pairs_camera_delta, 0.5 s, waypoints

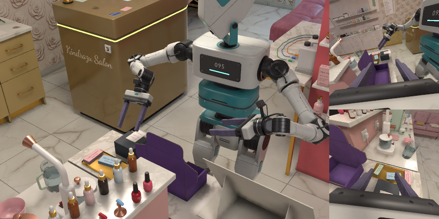R -165 78 1853, -30 92 -24, -88 -18 44, 80. L 213 69 1593, -74 4 67, 60 -38 70, 84. Base. Camera 1233, -4 -84 -53

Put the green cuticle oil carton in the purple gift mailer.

R: position x=+13 y=+108 z=-22 rotation rx=+15.5 ry=+19.0 rz=+1.6 grip=-25 | L: position x=+26 y=+22 z=-13 rotation rx=-3.2 ry=+5.4 rz=-6.4 grip=-15 | base forward=+0 left=+0 turn_left=+0.0
